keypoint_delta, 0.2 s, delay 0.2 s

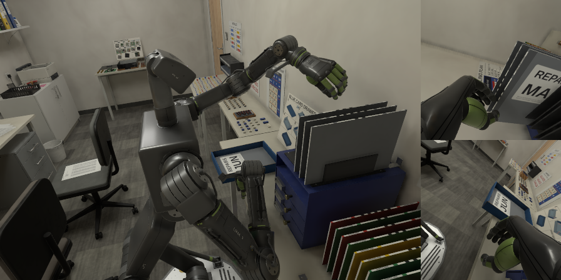R 59 721 777, 0 100 1, -15 -1 99, 32, tips 15 23 124, 21 70 126, 4 71 125, -13 71 122, -27 73 109. L 358 308 746, 60 79 -13, -16 27 95, 18, tips 15 -31 124, 21 -64 125, 4 -65 125, -12 -64 121, -28 -66 109. Base. Camera 834, -5 50 86, 99 10 0

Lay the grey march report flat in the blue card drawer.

R500500499500500504501500495m500500500l500500500 L524505463502500497503494489t500501500i500500501m500502500r500500500l500500500 B500500500
